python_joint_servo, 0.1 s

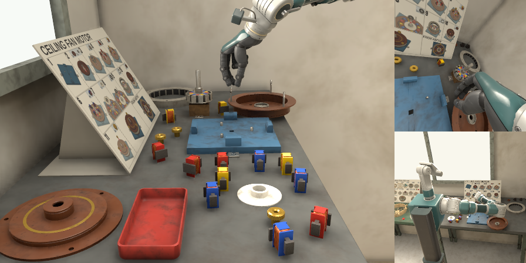R joints 49 63 -65 106 -148 82 -89, 535 -340 123, 0 0 -100, 70 -72 0, 6, tips 15 37 125, 24 59 126, 6 57 125, -10 40 66, -21 39 59. Torso joints 769. Base. Camera 599 619 332, 4 -94 -34, -100 -3 -4
arm.servo_j([0.857, 1.103, -1.132, 1.845, -2.577, 1.429, -1.559])
arm.gripper.move(0.006)
arm.move_thumb(0.015, 0.037, 0.125)
arm.move_index(0.024, 0.059, 0.126)
arm.move_middle(0.006, 0.057, 0.125)
arm.move_ring(-0.010, 0.040, 0.066)
arm.move_little(-0.021, 0.039, 0.059)
torso.move(0.769)
base.move(0.000, 0.000, 0.000)

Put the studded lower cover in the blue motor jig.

arm.servo_j([0.857, 1.103, -1.132, 1.844, -2.575, 1.427, -1.561])
arm.gripper.move(0.000)
arm.move_thumb(0.015, 0.043, 0.125)
arm.move_index(0.024, 0.053, 0.125)
arm.move_middle(0.007, 0.052, 0.125)
arm.move_little(-0.021, 0.039, 0.060)
